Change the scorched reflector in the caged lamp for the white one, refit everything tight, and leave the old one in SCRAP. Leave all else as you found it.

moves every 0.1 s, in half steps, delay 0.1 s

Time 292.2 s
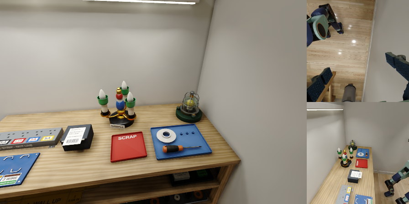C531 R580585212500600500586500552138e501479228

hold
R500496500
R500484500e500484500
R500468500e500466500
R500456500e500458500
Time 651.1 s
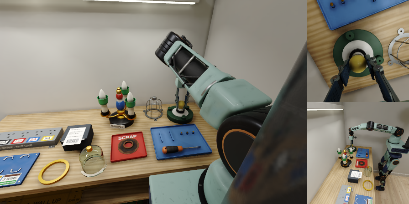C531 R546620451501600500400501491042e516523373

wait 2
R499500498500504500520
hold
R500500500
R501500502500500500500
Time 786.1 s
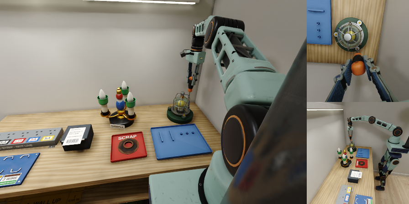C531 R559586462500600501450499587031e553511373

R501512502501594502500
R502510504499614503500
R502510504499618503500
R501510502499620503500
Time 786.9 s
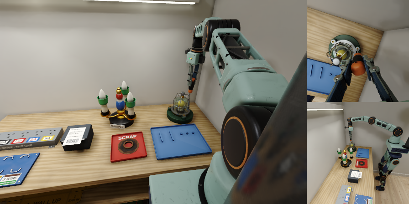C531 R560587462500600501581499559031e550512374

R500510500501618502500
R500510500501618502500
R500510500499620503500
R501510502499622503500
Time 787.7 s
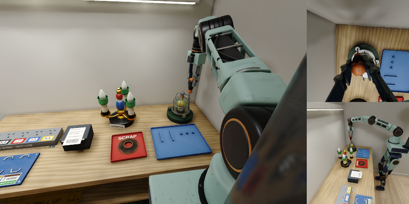C531 R560587461500600501529501404031e546511374

R498510501501620502500
R499510503501618502500
R499510503499620503500
R499510503501618502500
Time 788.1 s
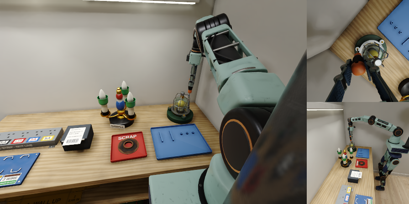C531 R560587461500600501453501412031e545510374

R497508503500612500500
R497500503500570500500
R501490502500518500500
R502488499500456500500
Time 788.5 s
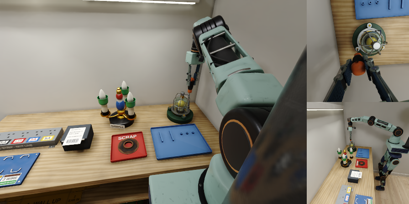C531 R560587461500600501406500466031e544512374

R502492499502408499500
R503498501501388497500
R502498499499382498500
R502500499499382498500
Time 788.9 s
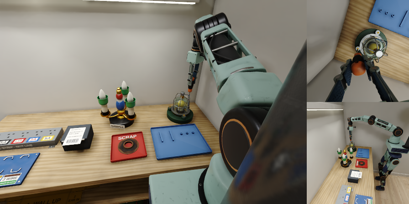C531 R560585461500600502439501421031e545510374

R503500501499382498500
R503500501499382498500
R501500502499384498500
R501500502501382497500
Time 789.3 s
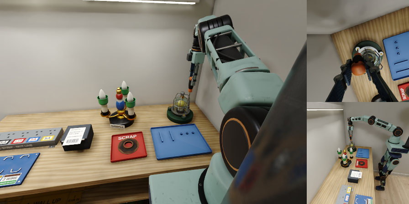C531 R560585461500600501523501403031e547511374

R501500502499382498500
R500498500499382498500
R499500503500382500500
R499498503500382500500
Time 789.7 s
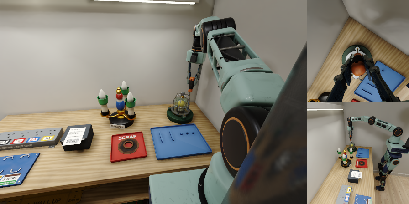C531 R561585462500600501594500467031e549511374

R500500500499382498500
R498500501501382497500
R496498500501382497500
R498498501499382498500
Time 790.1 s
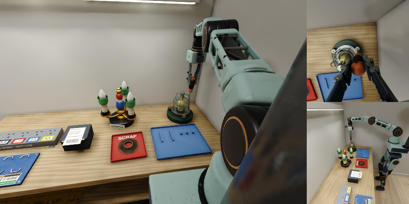C531 R560585462500600501585499552031e551511374

R498500501499380498500
R498502501499382498500
R497498499501384497500
R497500497501382497500
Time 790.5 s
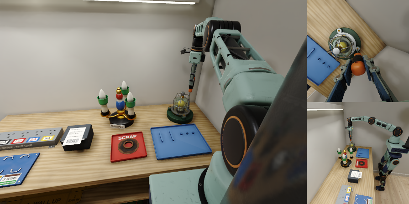C531 R560585462500600501523499597031e552512374

R499500498499390498500
R499510498500430500500
R500520500500484500500e494500501
R501514502500546500500
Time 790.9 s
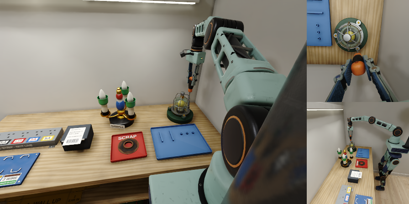C531 R559586462500600501452499588031e553511373

R501512502500594500500
R502510504501616502500
R503510501501618502500
R501510502499620503500
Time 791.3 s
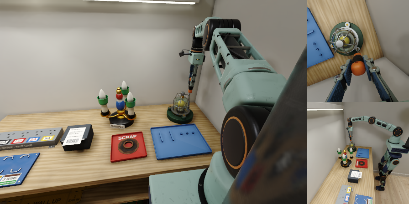C531 R560587462500600502506498600031e551511374

R501510502499620503500
R501510502501622502500
R501510502501620502500
R501510502499620503500
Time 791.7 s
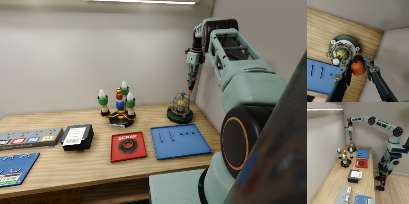C531 R560587462500600502581499558031e550511374

R501510502499620503500
R500510500501620502500
R499510498501622502500
R500510500501622502500
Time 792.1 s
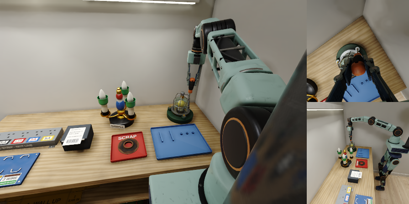C531 R561587462500600501593501463031e548511374

R500510500501620502500
R498510501501620502500
R498510501501622502500
R498510501501622502500
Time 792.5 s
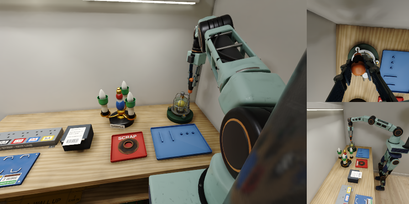C531 R561587461500600501540501408031e547510374

R498510501501620502500
R497510503501620502500
R497510503499620503500
R497510503501620502500
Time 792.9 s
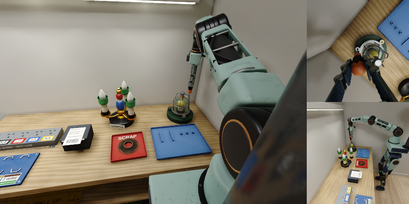C531 R560587461500600501453501412031e545511374

R497510503500612500500
R497510503500570500500
R501510502500526500500
hold
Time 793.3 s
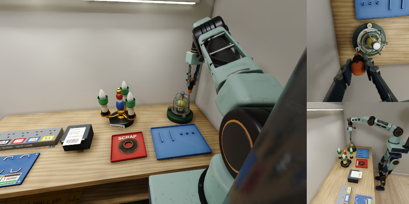C531 R560587461500600501406500467031e544512374

hold
R500500500
R500490500500494500500
R502488499499452498500
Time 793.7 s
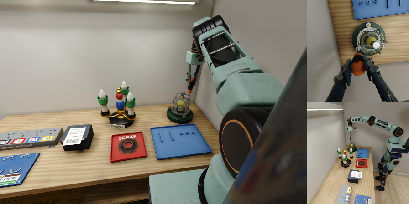C531 R560587461500600501405500468031e543511374

R502492499501406497500
R502498499501388497500
R503498501499384498500
R503500501499382498500
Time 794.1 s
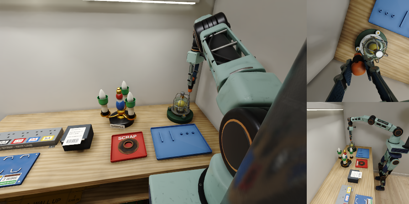C531 R560585461500600502438502421031e544509374

R503502501500382500500
R501500502499382498500
R501498502499382498500
R499500503499382498500
